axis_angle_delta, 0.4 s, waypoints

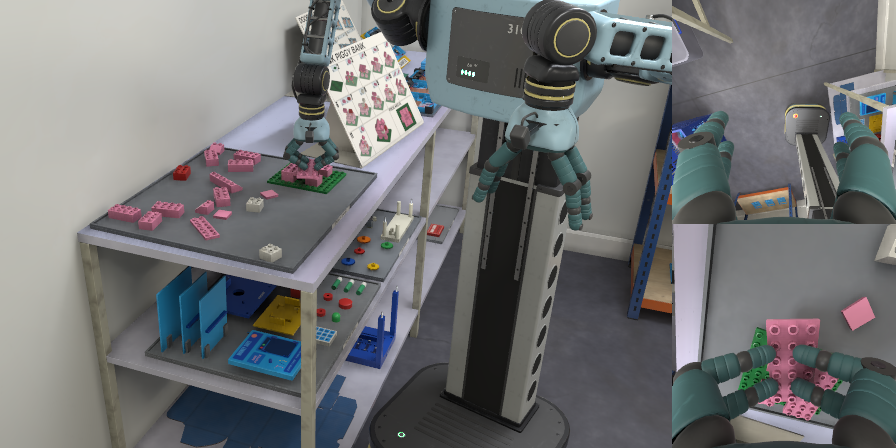R 91 -443 60, 0 0 -100, 57 -82 0, 14, tips 19 -15 109, 19 15 109, -19 14 109, -19 -13 109. L 505 236 329, 0 0 -100, 0 -100 0, 112, tips 19 66 131, 19 -66 131, -19 -66 131, -19 66 131. Base. Camera 1358 523 728, -73 -51 -45, -58 81 2

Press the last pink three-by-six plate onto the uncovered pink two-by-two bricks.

right position: -5.3 -1.7 -0.4; rotation: -0.01 0.02 -1.00 20.8; gripper: 0.0; thumb: 0.0 0.8 -0.6; index: 0.0 -1.3 -0.9; middle: 0.0 -1.1 -0.8; ring: 0.0 1.1 -0.8
left position: 0.0 0.0 0.0; rotation: 0.83 -0.54 0.14 0.1
base: 0.0 0.0 0.0
